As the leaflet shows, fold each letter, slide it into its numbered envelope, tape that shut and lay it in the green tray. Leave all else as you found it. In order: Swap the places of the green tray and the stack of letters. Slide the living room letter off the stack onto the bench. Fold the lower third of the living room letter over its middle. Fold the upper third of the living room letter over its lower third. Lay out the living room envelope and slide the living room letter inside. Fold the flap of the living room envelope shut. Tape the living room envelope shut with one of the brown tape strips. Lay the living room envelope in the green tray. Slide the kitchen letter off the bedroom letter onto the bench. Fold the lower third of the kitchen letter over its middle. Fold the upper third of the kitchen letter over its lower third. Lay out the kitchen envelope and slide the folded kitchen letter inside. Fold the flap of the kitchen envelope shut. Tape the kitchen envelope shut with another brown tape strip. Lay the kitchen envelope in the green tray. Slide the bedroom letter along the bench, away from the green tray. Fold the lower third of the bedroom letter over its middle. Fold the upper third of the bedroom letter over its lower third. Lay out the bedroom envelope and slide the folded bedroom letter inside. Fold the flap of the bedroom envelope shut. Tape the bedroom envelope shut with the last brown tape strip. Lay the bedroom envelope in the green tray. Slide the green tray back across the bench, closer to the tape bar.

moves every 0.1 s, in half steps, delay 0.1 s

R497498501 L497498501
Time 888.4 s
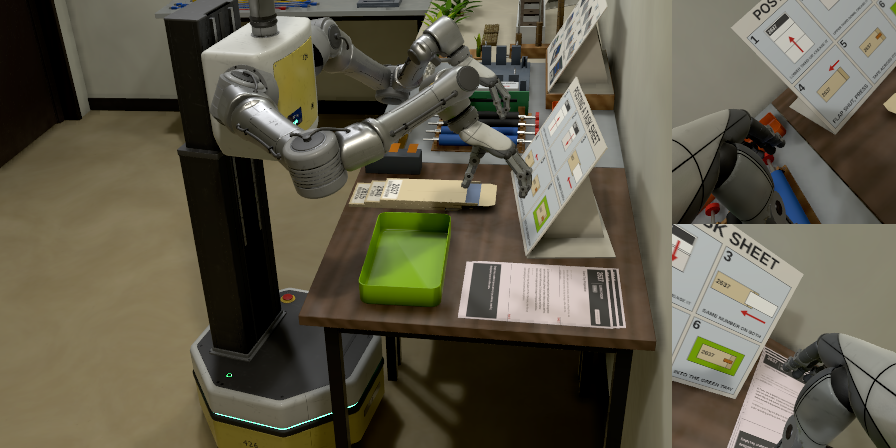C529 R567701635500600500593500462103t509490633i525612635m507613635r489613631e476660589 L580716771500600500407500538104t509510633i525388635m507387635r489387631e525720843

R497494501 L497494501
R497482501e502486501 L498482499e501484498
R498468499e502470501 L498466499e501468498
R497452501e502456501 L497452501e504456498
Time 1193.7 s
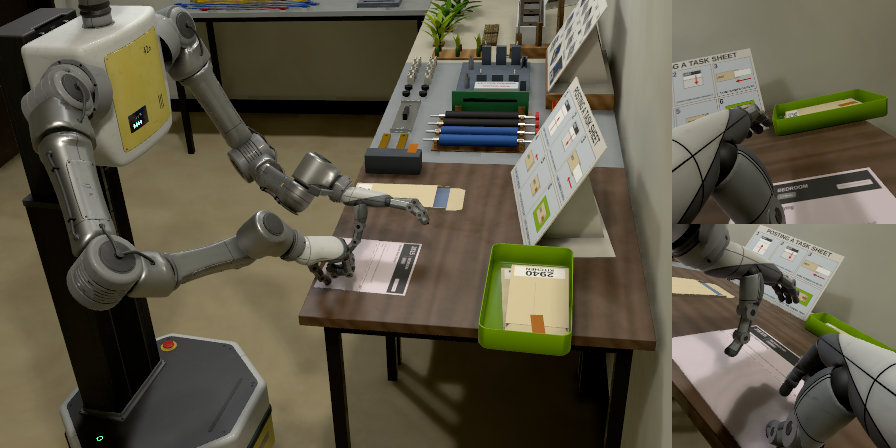C529 R481743622517595528597479513017t515527634i516576636m506547580r489543571e385684546 L507736641530584454406534502104t506539615i525358612m507358613r489357608e427724738

Rt499494501 L434500489496490488500e479508508
L462500493e491502506
Le499500502
Rt499493501
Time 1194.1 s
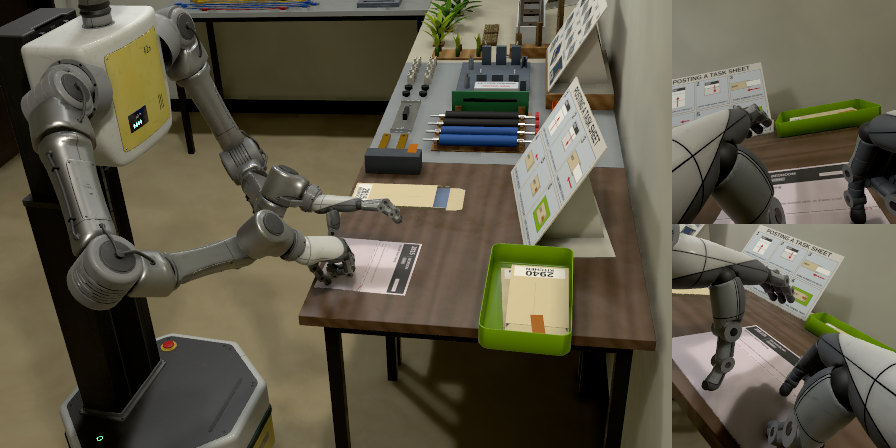C529 R481743622517595528597479513018t515527634i516576636m506547580r489543571e385684546 L496736639539580454409541495104t506539615i525358612m507358613r489357608e421726740

L499500502
L499500502
L501512503
L502524501
Rt499493502 L504530500500502500500
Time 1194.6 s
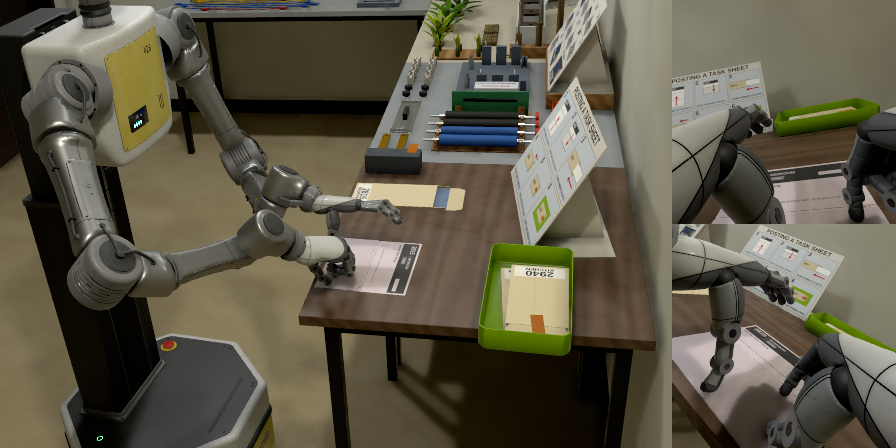C529 R481743622517595528597479513018t515527634i516576636m506547580r489543571e385684546 L496737639538580454409541495104t506539615i525358612m507358613r489357608e420727740

Rt499492502 L503528502
L506518513e505498515
L509516523
Rt498491501 L513514532
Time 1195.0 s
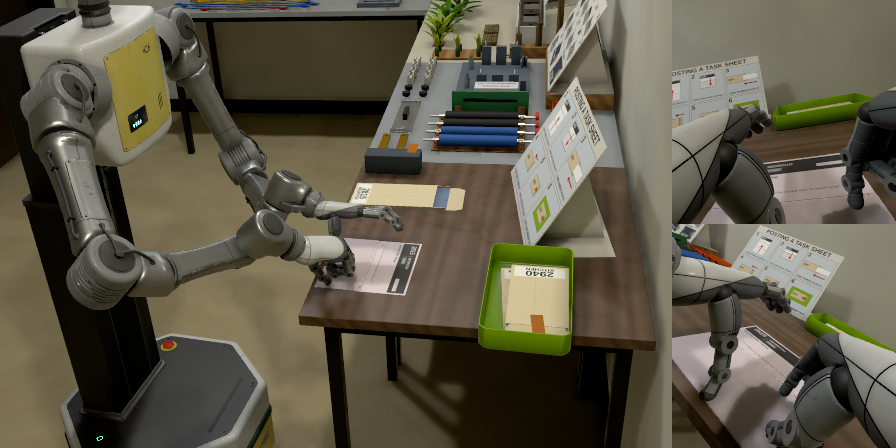C529 R481743622517595528597479513017t515527634i516576636m506547580r489543571e385684546 L496740639537580453408539496104t506539615i525358612m507358613r489357608e420726741

Rt498490501 L514514537
L513512539
Rt498489501 L511512538
L511512538
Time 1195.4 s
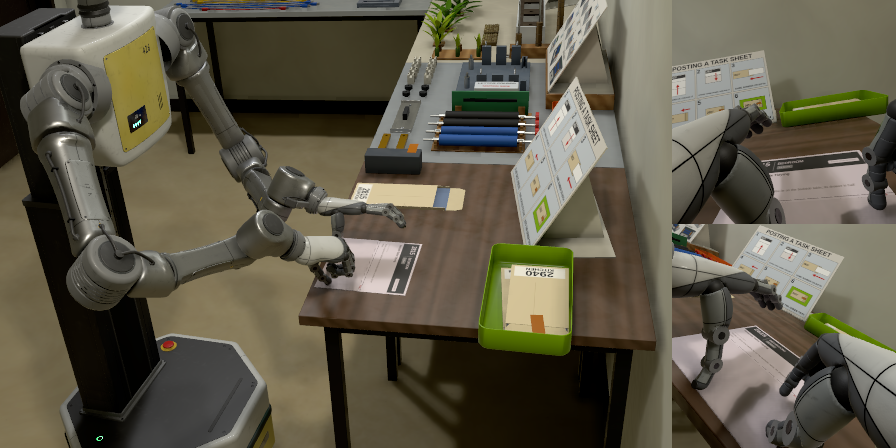C529 R481743622517594528597479513017t515528634i516576636m506547580r489543571e385684546 L498740643535581453407537494104t506540614i525358612m507358613r489357608e420726744

Rt498489501 L511512538
L511512538e500494540
Rt498489501 L511512538e502494542
Rt498488501 L511512538e498494541
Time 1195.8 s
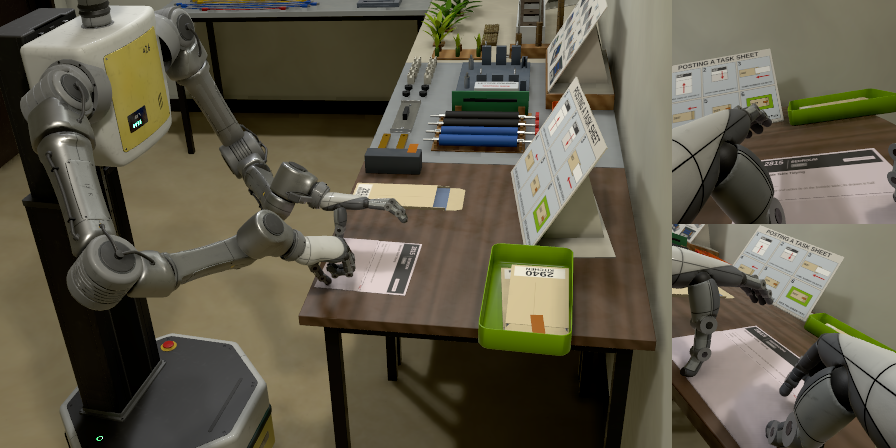C529 R481743622517594528597479513018t515527634i516576636m506547580r489543571e385684546 L500741650535581453407537494104t506540614i525358612m507358613r489357608e420726750

L511512538e494494539
R498514499 L511512538e494494539
L510512537e494494539
Rt498488502 L510512537
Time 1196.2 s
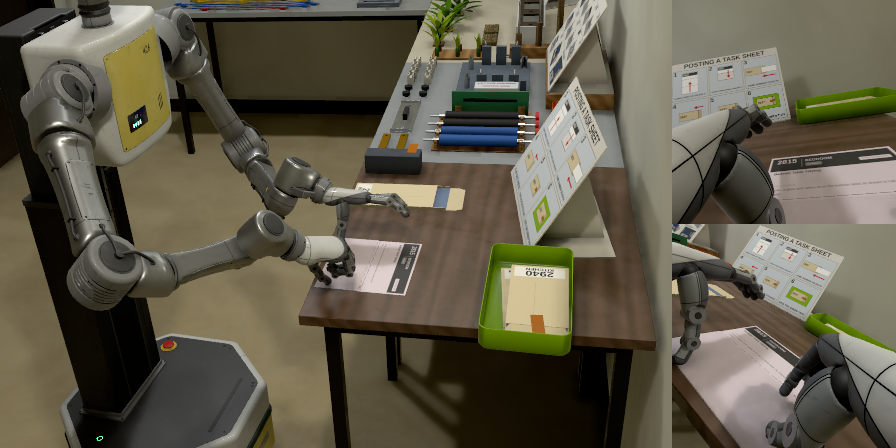C529 R481743622517594528597479513018t515527634i516576636m506547580r489543571e385684546 L501741655535581454407537494104t506540614i525358612m507358613r489357608e421725755

Rt498487502 L511512538
L511512538
L510512537
Rt498486501 L507510526
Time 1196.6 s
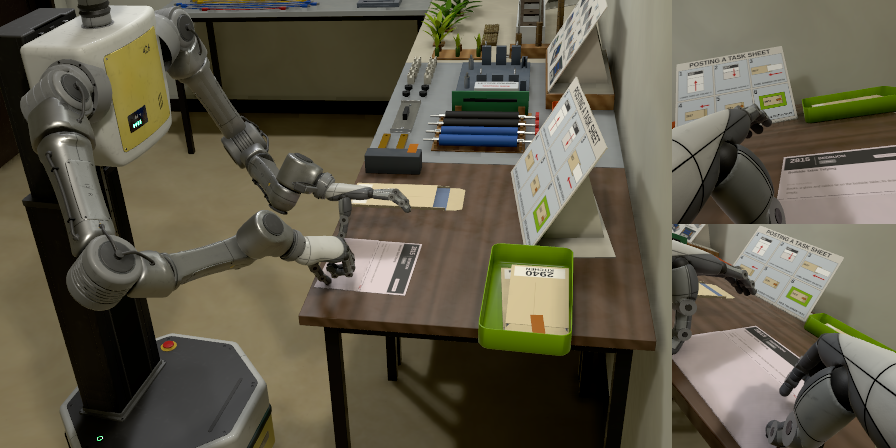C529 R481743622517594528597478513018t515527634i516576636m506547580r489543571e385684546 L503741662535581454407537494104t506540614i525358612m507358613r489357608e420723760

L506512516
hold
Rt498486502
Rt498485502 L505508510
L505488508
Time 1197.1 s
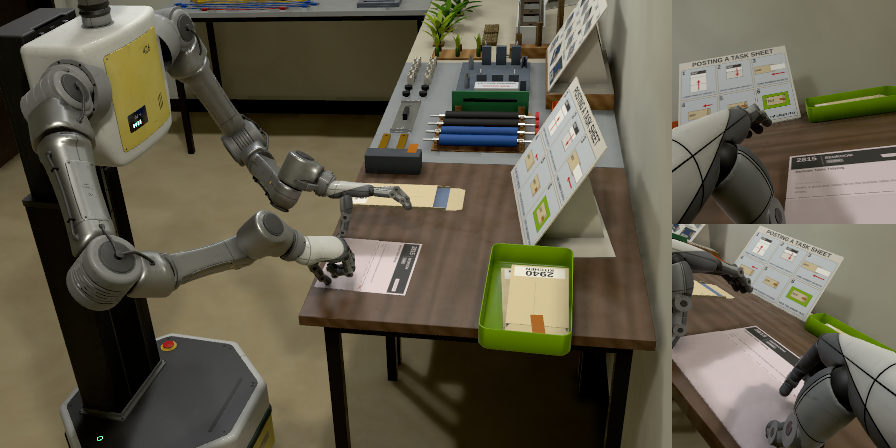C529 R481743622517594528597478513018t515527634i516576636m506547580r489543571e385684546 L503741664535581453407537494104t506540614i525358612m507358613r489357608e420723762

R498510499 L510468499504502490500e519492503
R497490501e502492497 L527466465509496496500
R492468502499504497500t498486501e501484491 L542480430514488504500
R479458508493514489500t499493500 L547496419515484507500
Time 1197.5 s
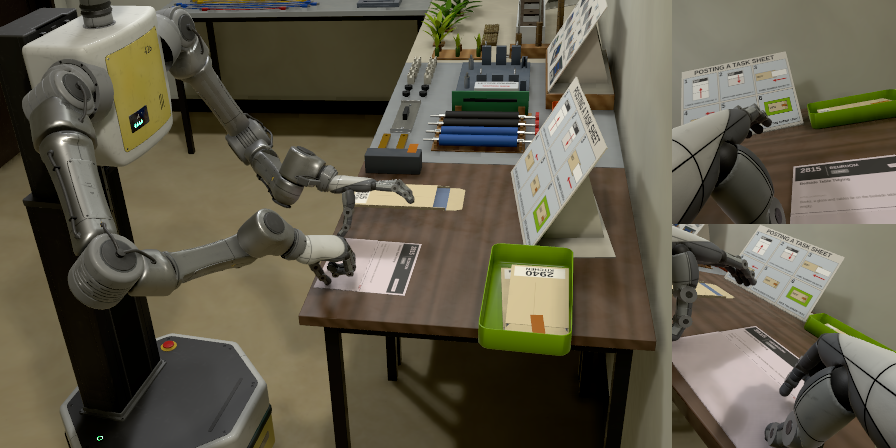C529 R481743622517595527597479513020t514525635i516576636m506547580r489543571e385683545 L505737664537581455408539494104t506539615i525358612m507358613r489357608e424722759

R460462518487526480500t502508499 L538510429513484506500
R447478528483536475500t502512499 L521522459510490504500
R442490532480542471500t502511499 L503532488
R444498533480544468500e455608583 L482526505500498500500
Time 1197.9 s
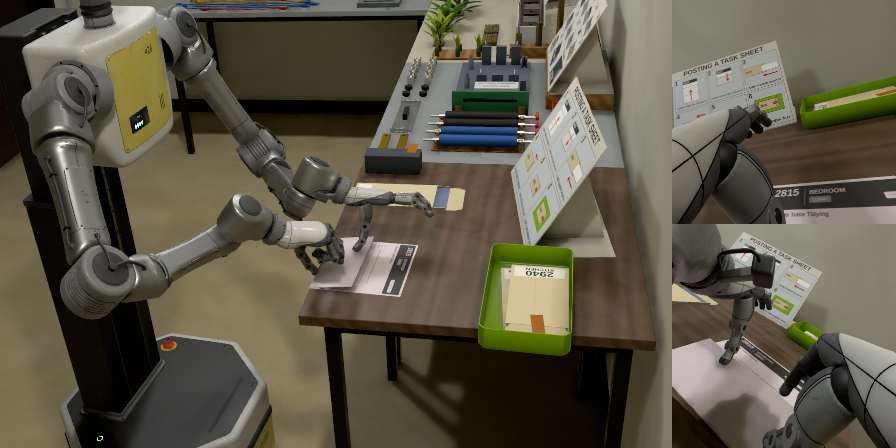C529 R476736624528594519596471502027t513518635i516576636m506547580r489543571e379691548 L514738649537587467407535488104t506539615i525358612m507358613r489357608e432721739

R444502533480544468500e462598590 L463512510
R445504531480544471500e468588596 L453506510
R446506532480542468500e473578599 L453504510
R450510534479536466500e475564591 L469506508
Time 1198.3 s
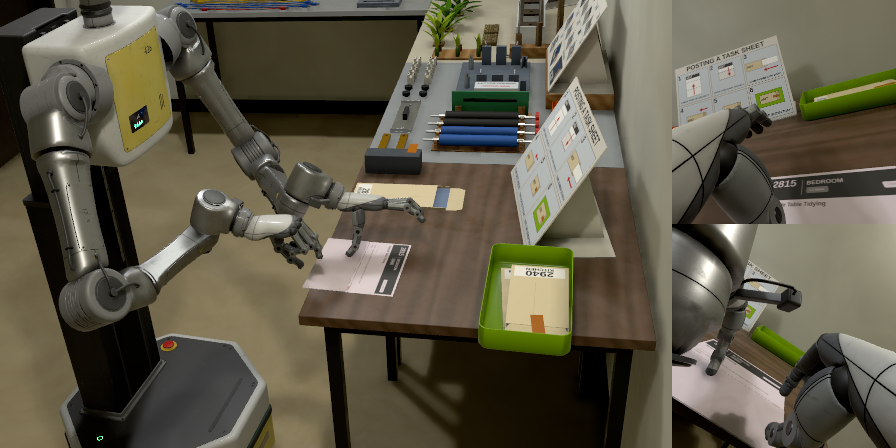C529 R464735629552585491582448477019t514525634i516576636m506547580r489543571e370712566 L509741649537587468407534487104t506538615i525358612m507358613r489357608e428723740

R456518536480528461500e481550578 Lt500502499
R466524535480516457500e490532557
R475530536478506453500e502520542
R480536535478498453500e511514535 Lt500501499
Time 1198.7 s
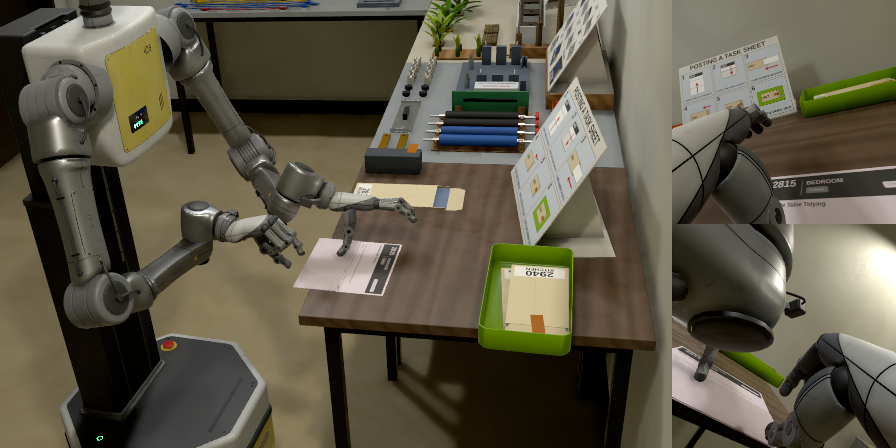C529 R456737635569565469559424471019t514526634i516576636m506547580r489543571e365722581 L505742650536588468407534487104t506539615i525358612m507358613r489357608e426724741

R483538534480494454500e518512535
R486536534480494454500e523512538
R489536533480494454500e527512548
R495534530480492457500e517516558
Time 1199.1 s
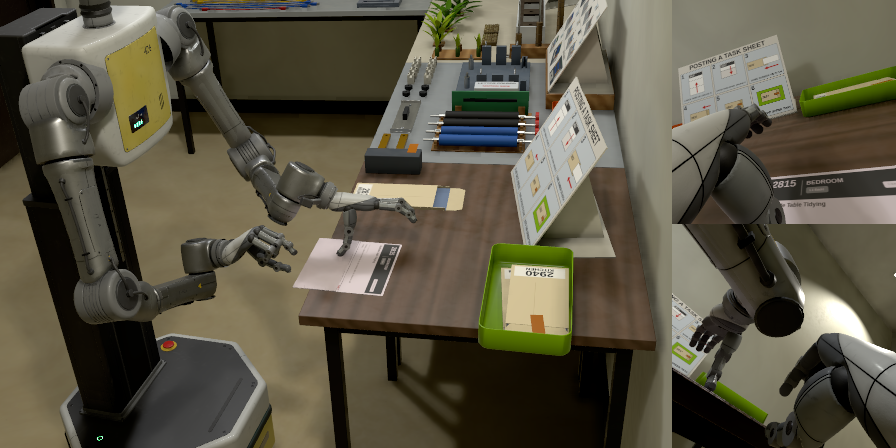C529 R453743642587533463530406486019t514526634i516576636m506547580r489543571e368725589 L505742650536588468407534487104t506539614i525358612m507358613r489357608e426724741

R506530528482494460500e507516564
R524520515489496476500e507514552 Lt500501499
R537510505495498492500e517504530
R530502498498500499500e514498511
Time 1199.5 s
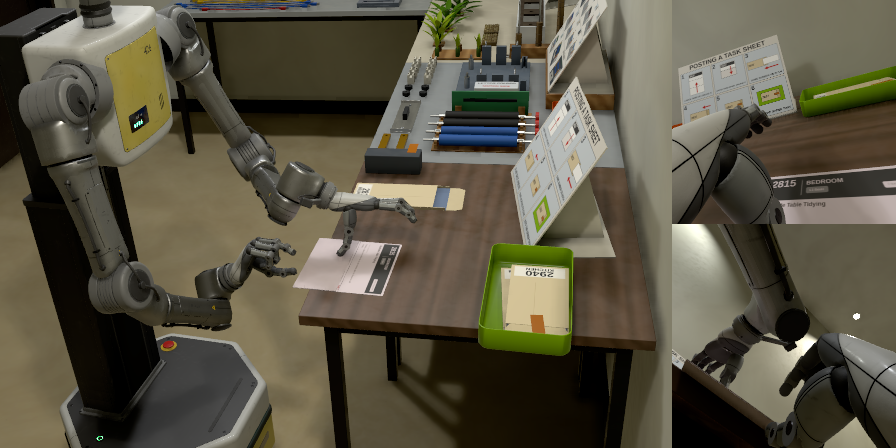C529 R455748647593504464504400498019t514526634i516576636m506547580r489543571e371728601 L505742650536588468407534487104t506539615i525358612m507358613r489357608e426724741

R512500500500500500500
R500498500
hold
Rt500502500i500497500
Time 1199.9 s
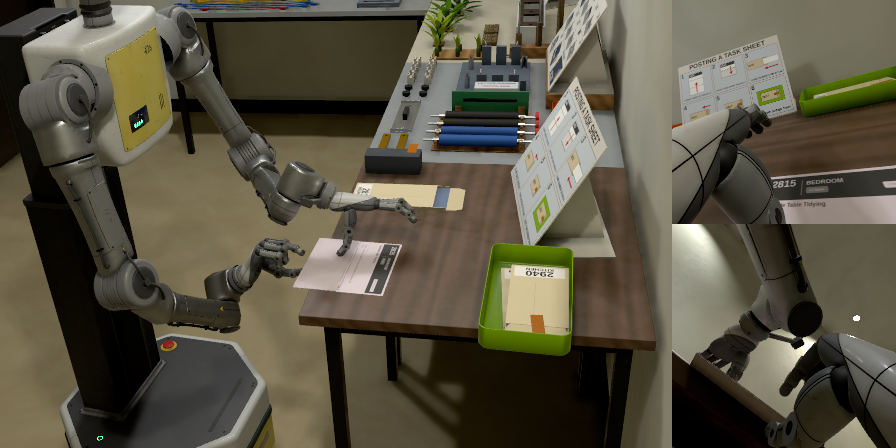C529 R459748647593503464503400499019t514526634i516576636m506547580r489543571e373728602 L505742650536588468407534487104t506539614i525358612m507358613r489357608e426724741

R508498495498500499500t501505500i500494500
R519496488498500496500t501505500i500494500
R526496486t501505500i500494500
R523496486499500497500t501505500i500493500
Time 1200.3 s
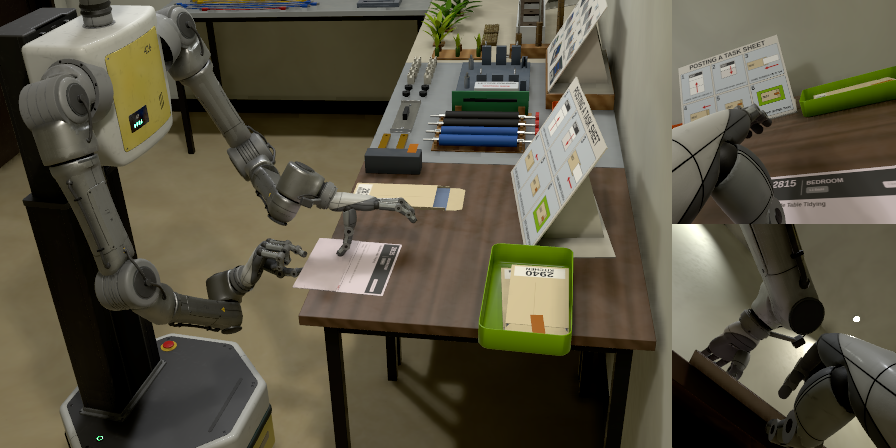C529 R461748646593502464502400499013t515529634i517571636m506547580r489543571e374727602 L505742650536588468407534487104t506539614i525358612m507358613r489357608e426724741

R513498491499500497500t501504500i501493500
R504498498t501505500i501493500
Rt501505500i501493500
Rt501505500i501493500
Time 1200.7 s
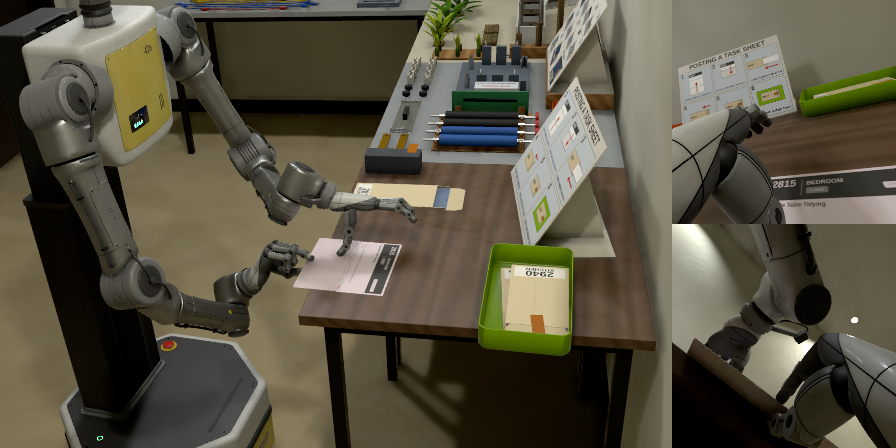C529 R464748644593500464500400500004t516535634i517563636m506547580r489543571e377727602 L505742650536588468407534487104t506539614i525358612m507358613r489357608e426724741

Rt501505500i501494499
Rt500505499i500494498m500500499
Rt501515494i502486493m501500497r500500498
Rt503526488i505477487m501500496r500500497
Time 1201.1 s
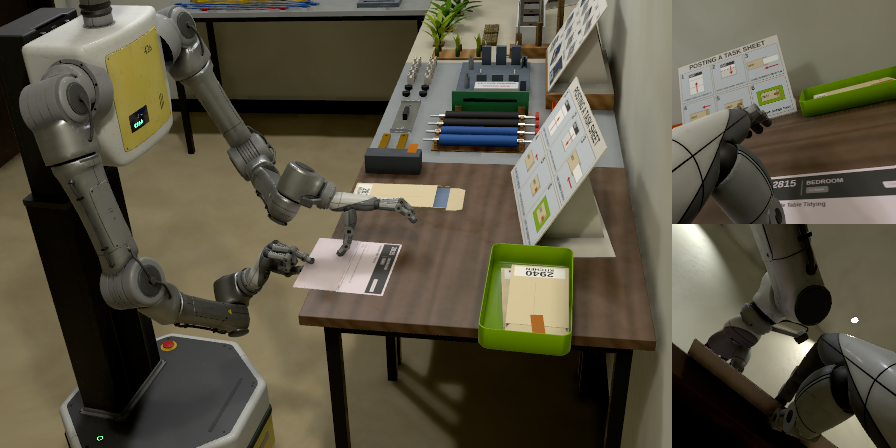C529 R464748644593500464500400500000t516538635i518556636m506547580r489543571e377727602 L505742650536588468407534487104t506539614i525358612m507358613r489357608e426724741

Rt504533484i506472483r500500497
Rt504532484m500500497r500500497 L499498502
Rt504532484m500500497r500500497 L503478502
Rt504532485m500500497r500500497 L512458500e522490500
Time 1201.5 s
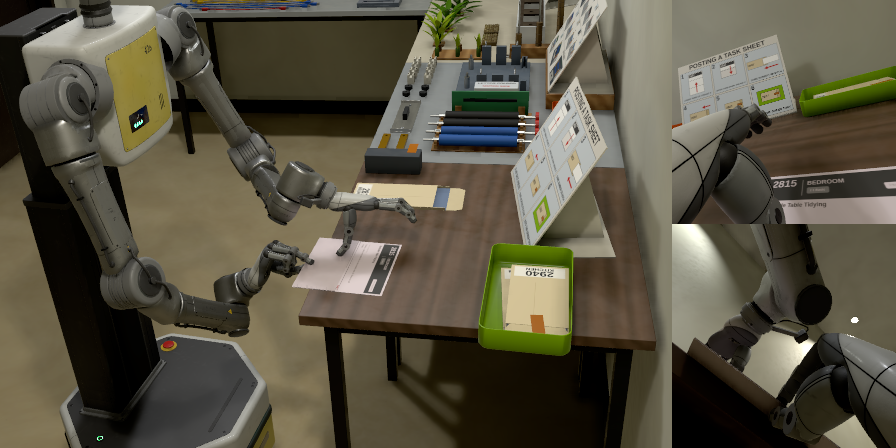C529 R464748644593500464500400500000t517540634i519552634m507547576r489543568e377727602 L505741650536588468407534487104t506539614i525358612m507358613r489357608e426724741

Rt503531485i506472484m500500497r500501497 L532448487t500501500e543482485
Rt503531485m500500497r500501497 L554450471t500501500
Rt503531485m500500497r500501497 L572460458t500500499
R498496499t503531485i506472483m500500497r500501497 L580468452t500501499
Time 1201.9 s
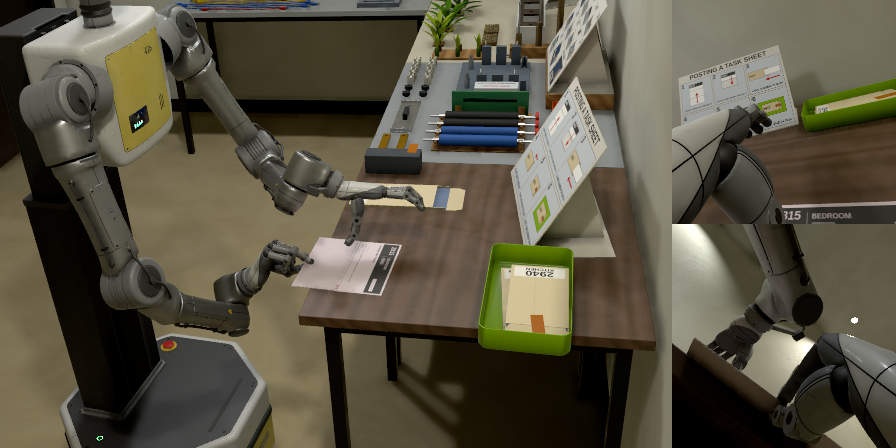C529 R464748644593500464500400500000t517541633i519553634m507547572r489544564e377727602 L512733648537587468407535487104t506539616i525358612m507358613r489357608e433721738

R500486500498500496500t503531485m500501497 L583472448e575448453
R502472501497500493500t503531485r500501499 L583476448e582436460
R503464499498500492500t503531485m500501499r500501499 L578490455e565444458
R503464499498500492500t503531485m500501499 L565512458
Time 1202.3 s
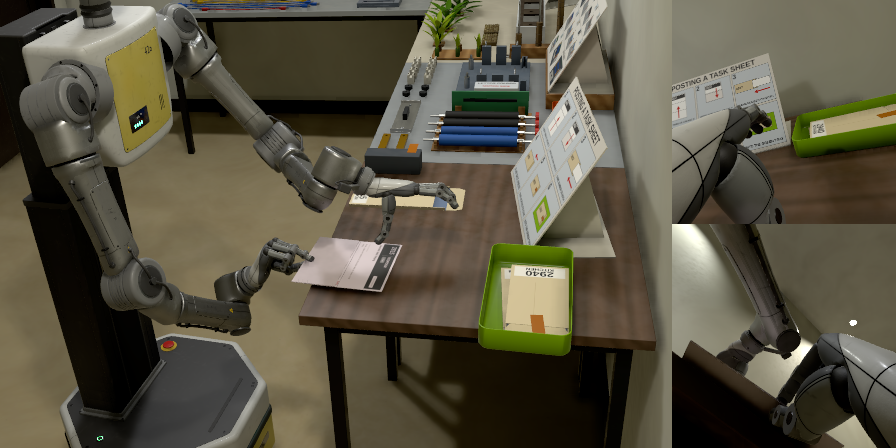C529 R464746644593498464499400501000t517541633i519552634m507548569r489545561e377727601 L527728638537587468407535487104t506539615i525358612m507358613r489357608e448711727

R503464499496500491500t503531485 L542538467
R502466501t503531485 L518554479
R500478500498500496500t503531485 L484546495
Rt503531485 L457526508498502499500
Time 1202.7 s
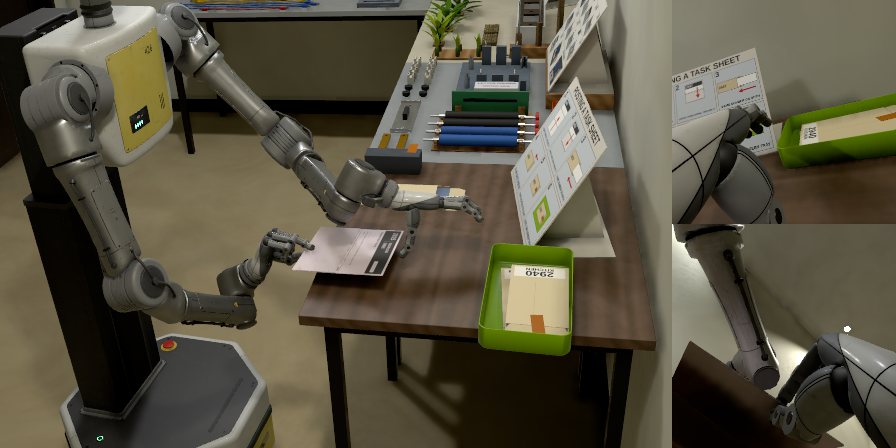C529 R465737643593493464493400502000t517541633i519552634m507549568r489546560e379725598 L539734630537587469407535487104t506539615i525358612m507358613r489357608e452706718

Rt503531485 L445510515
R499500502t503531485 L448504514e479520525
R499512502502500501500t503531485 L469500508
R503526499502500504500t503531485 L482498503
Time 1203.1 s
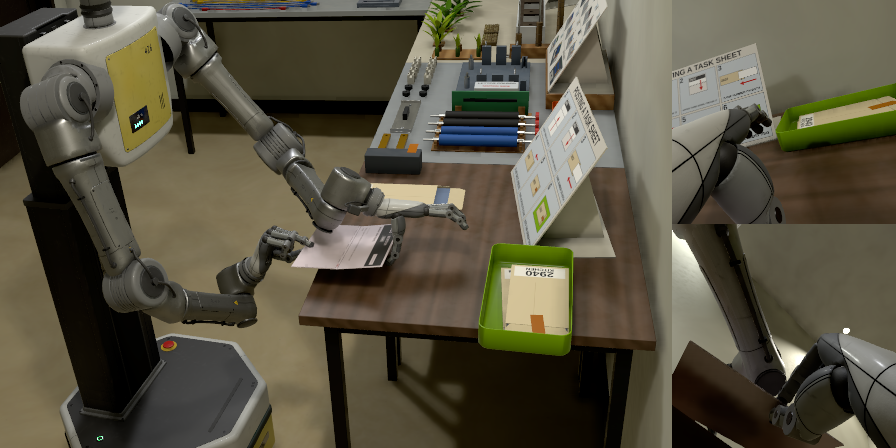C529 R465737644593492464492400503000t517541633i519552634m507549568r489546560e379725597 L530737632537587468407535487104t506536617i525358612m507358613r489357608e446711723

R503532499503500507500t503531485 L483484504t500503497
R500532500502500508500t503531485 L471466508
R499532502502500508500t503531485 L464456512t500502498
R497532501502500508500t503531485 L456458513e503500518
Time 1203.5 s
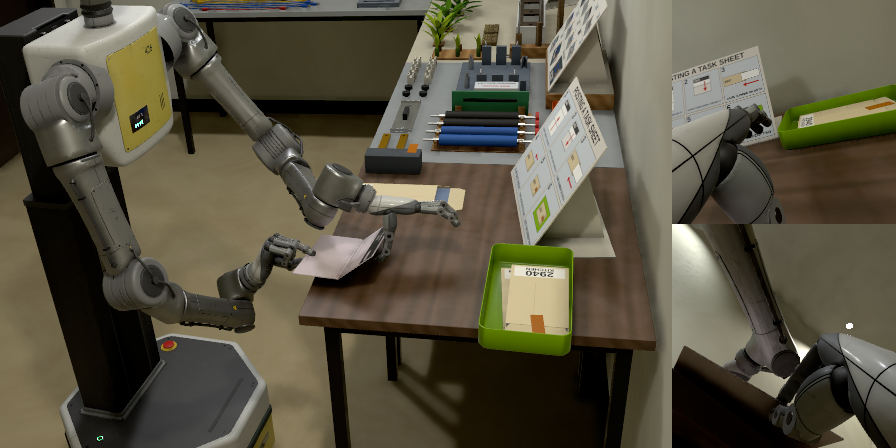C529 R465742643593495464495400501000t517541633i519552634m507549568r489546560e378726600 L527735632537587468407535488104t506539615i525358612m507358613r489357608e445713725

R499520502t503531485 L452466512t500502498e503502521
R500506500502500504500t504531485 L446474513e493508519
Rt504531485 L443486516e479516515
R497498501t504531485 L440498516t500502498e473518516
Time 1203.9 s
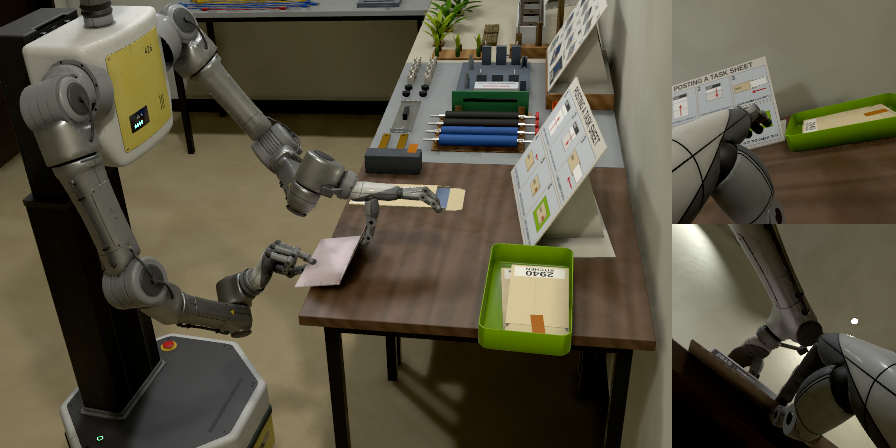C529 R465748643593500464500400500000t517540634i519552634m507549567r489546560e377727602 L516727635537587467407535487104t506539615i525358612m507358613r489357608e444714729

Rt504532485 L441512515e470520517
Rt504532485 L445522515
Rt504532485 L452530512
Rt504532485 L463532510
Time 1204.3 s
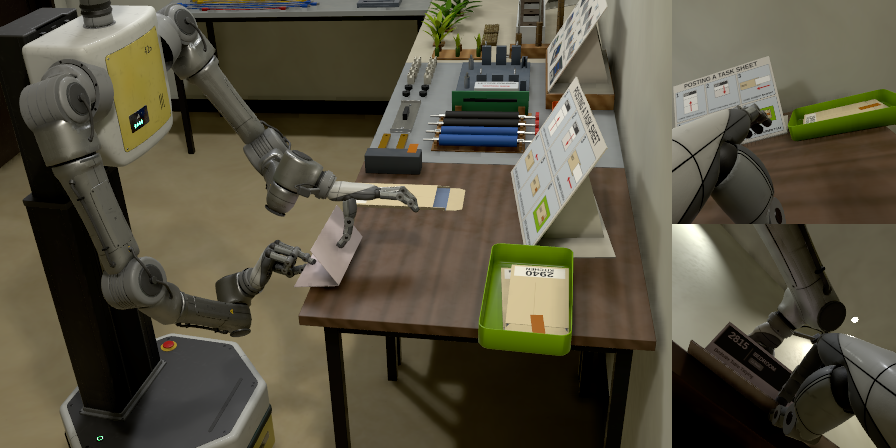C529 R465748643593500464500400500000t517540634i519552634m507549567r489546560e377727602 L504729639537587468407535487104t506539615i525358612m507358613r489357608e437718733

Rt504532485 L476522504
Rt504532485
Rt504532485 L497500501
Rt504532485
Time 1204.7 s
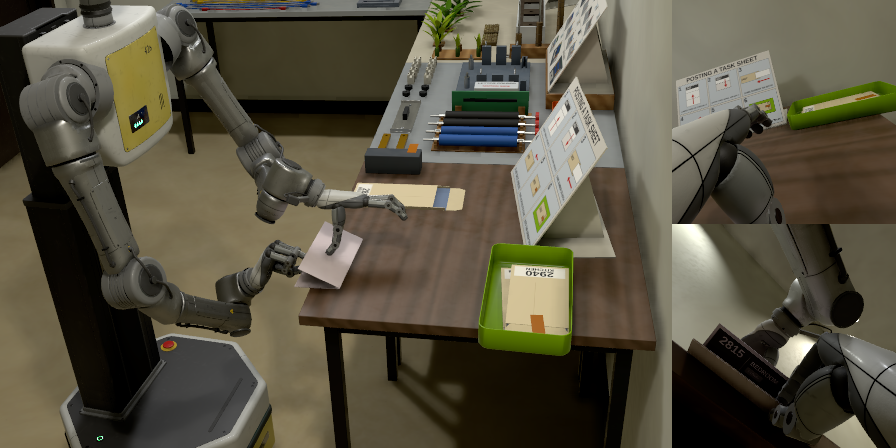C529 R465748643593500464500400500000t517540634i519552634m507549567r489546560e377727602 L499734640537587468407535488104t506539614i525358612m507358613r489357608e433721735

Rt502524490i504479489 L499498502
Rt501509497i502492497
Rt500499500i500501500
hold
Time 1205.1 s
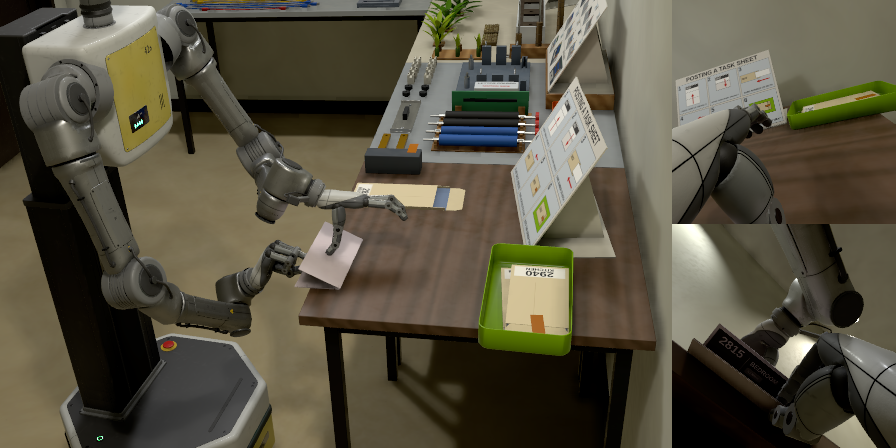C529 R465748643593501464500400500000t517540634i519553634m507549567r489546560e377727602 L499734640537587468407535488104t506539614i525358612m507358613r489357608e433721735

hold
Rt500500499i500500499
Rt500498500i500503500
Rt499494500i498510500m500499503r500499503
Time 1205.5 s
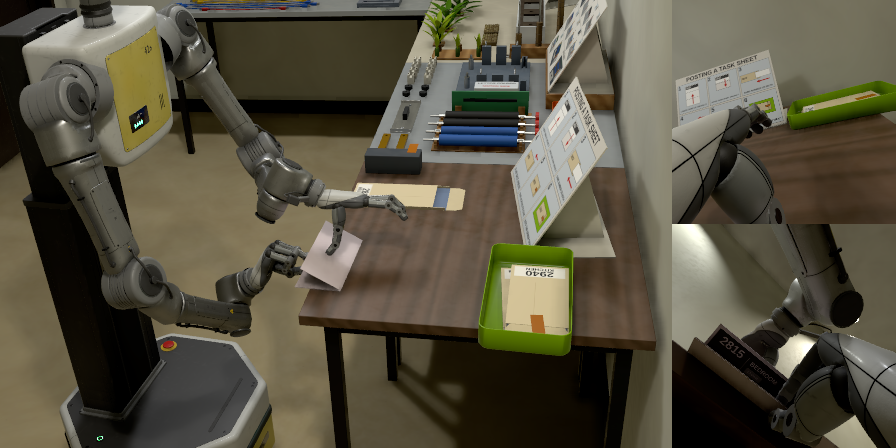C529 R465748643593501464500400500000t516538634i519554634m507549567r489546560e377727602 L499734640537587468407535488104t506539614i525358612m507358613r489357608e433721735

Rt498490500i497516501m500499505r500498506
Rt498489500i498516501m500499508r500498508
Ri499512501r500498507
Rt500497501m499501504r500499505
